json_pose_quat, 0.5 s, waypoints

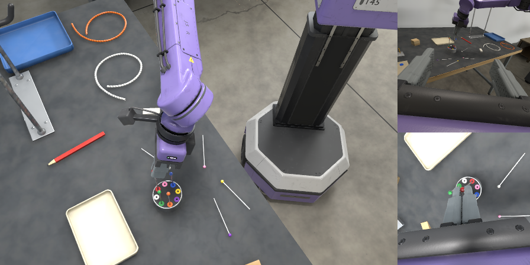R 561 -520 138, 22 -27 -94, -97 -18 -18, 6. L 520 26 274, 0 -100 -7, -100 0 -1, 94. Camera 845 -414 785, -51 -4 -86, -10 100 1
{"right": {"position": [0.561, -0.520, 0.138], "rotation": [0.030, 0.749, -0.639, 0.174], "gripper": 0.006}, "left": {"position": [0.520, 0.026, 0.274], "rotation": [0.479, 0.514, -0.521, 0.485], "gripper": 0.094}}

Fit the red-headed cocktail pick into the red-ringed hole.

{"right": {"position": [0.560, -0.521, 0.134], "rotation": [0.030, 0.749, -0.639, 0.175], "gripper": 0.000}}
